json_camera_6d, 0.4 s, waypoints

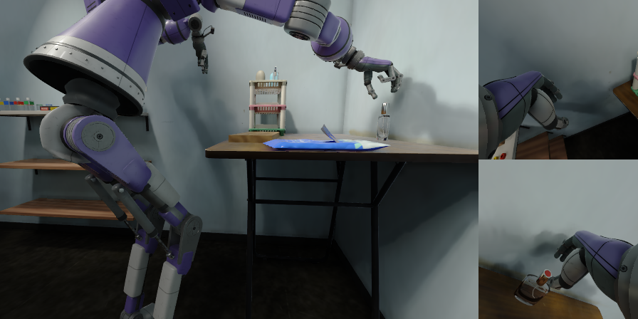R 514 -240 763, 32 95 6, 91 -29 -30, 45, tips 15 17 125, 24 77 125, 6 77 125, -10 40 66. L -194 -493 1184, 0 99 16, -2 16 -99, 43, tips 15 -18 124, 24 -75 125, 6 -76 125, -10 -40 66. Base. Camera 806, 0 -99 -16
{"right": {"position": [0.514, -0.240, 0.763], "rotation": [0.272, -0.149, 0.951, 0.908, -0.287, -0.304], "gripper": 0.045, "thumb": [0.015, 0.017, 0.125], "index": [0.024, 0.077, 0.125], "middle": [0.006, 0.077, 0.125], "ring": [-0.010, 0.040, 0.066]}, "left": {"position": [-0.194, -0.493, 1.184], "rotation": [1.000, 0.001, -0.023, -0.022, 0.161, -0.987], "gripper": 0.043, "thumb": [0.015, -0.018, 0.124], "index": [0.024, -0.075, 0.125], "middle": [0.006, -0.076, 0.125], "ring": [-0.010, -0.040, 0.066]}, "base": [0.000, 0.000, 0.000]}

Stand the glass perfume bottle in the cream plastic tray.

{"right": {"position": [0.516, -0.226, 0.763], "rotation": [0.276, -0.152, 0.949, 0.903, -0.296, -0.310], "gripper": 0.045, "thumb": [0.015, 0.016, 0.124], "index": [0.024, 0.077, 0.125], "middle": [0.006, 0.077, 0.125], "ring": [-0.010, 0.040, 0.066]}, "left": {"position": [-0.194, -0.493, 1.185], "rotation": [1.000, 0.001, -0.022, -0.022, 0.161, -0.987], "gripper": 0.043, "thumb": [0.015, -0.017, 0.124], "index": [0.024, -0.075, 0.125], "middle": [0.006, -0.076, 0.125], "ring": [-0.010, -0.040, 0.066]}, "base": [0.000, 0.000, 0.000]}
